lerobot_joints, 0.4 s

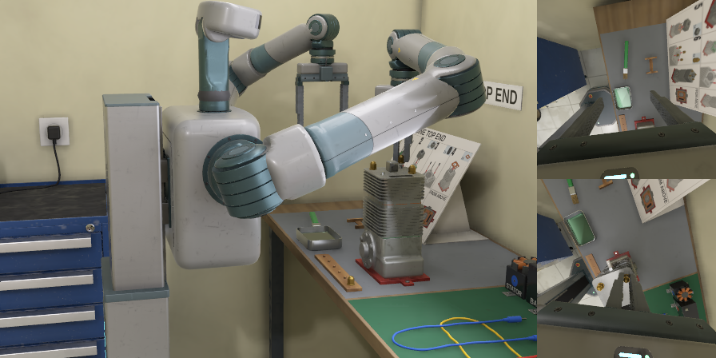R joints 111 -1 -82 83 -70 99 -152, 521 130 1126, 0 1 -100, 86 -51 0, 13. L joints 132 72 -96 115 117 -114 -43, 421 434 1165, 0 0 -100, 100 -2 0, 108. Torso joints 650. Base. Camera -190 -1444 1428, 23 95 -21, 97 -24 0
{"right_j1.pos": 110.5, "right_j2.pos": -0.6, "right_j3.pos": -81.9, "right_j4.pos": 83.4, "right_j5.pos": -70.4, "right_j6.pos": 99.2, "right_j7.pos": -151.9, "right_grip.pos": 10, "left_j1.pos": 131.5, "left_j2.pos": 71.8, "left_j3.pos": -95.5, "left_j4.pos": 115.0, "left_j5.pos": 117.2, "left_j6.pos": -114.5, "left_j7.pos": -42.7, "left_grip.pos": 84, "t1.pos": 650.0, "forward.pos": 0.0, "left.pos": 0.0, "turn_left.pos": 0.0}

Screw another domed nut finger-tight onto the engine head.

{"right_j1.pos": 110.8, "right_j2.pos": -0.4, "right_j3.pos": -83.5, "right_j4.pos": 84.2, "right_j5.pos": -70.0, "right_j6.pos": 97.6, "right_j7.pos": -139.9, "right_grip.pos": 0, "left_j1.pos": 131.5, "left_j2.pos": 71.8, "left_j3.pos": -95.5, "left_j4.pos": 115.0, "left_j5.pos": 117.2, "left_j6.pos": -114.5, "left_j7.pos": -42.7, "left_grip.pos": 84, "t1.pos": 650.0, "forward.pos": -0.2, "left.pos": 0.0, "turn_left.pos": 0.0}
